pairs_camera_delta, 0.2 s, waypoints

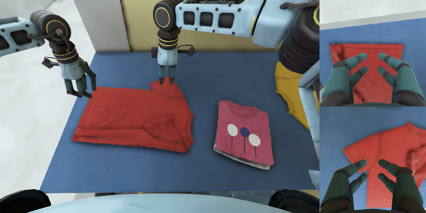R 25 -113 538, -1 60 80, 0 80 -60, 24, tips 18 -20 131, 19 20 131, -19 20 131, -19 -20 131. L -274 -58 514, -1 64 77, 9 -76 64, 24, tips 19 20 131, 19 -20 131, -19 -20 131, -19 20 131. Base. Head 0 56. Camera 478, 0 -56 -83

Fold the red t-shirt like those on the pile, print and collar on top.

R: position x=+0 y=-1 z=+3 rotation rx=-0.2 ry=+0.0 rz=+0.0 grip=+1 thumb thumb_x=+0 thumb_y=+0 thumb_z=+1 index index_x=+0 index_y=+0 index_z=+0 middle middle_x=+0 middle_y=+0 middle_z=+0 ring ring_x=+0 ring_y=+0 ring_z=+0 | L: position x=+0 y=-1 z=+3 rotation rx=-0.2 ry=+0.0 rz=+0.0 grip=+1 thumb thumb_x=+0 thumb_y=+0 thumb_z=+0 index index_x=+0 index_y=+0 index_z=+0 middle middle_x=+0 middle_y=+0 middle_z=+0 ring ring_x=+0 ring_y=+0 ring_z=+0 | base forward=-1 left=+0 turn_left=+0.0
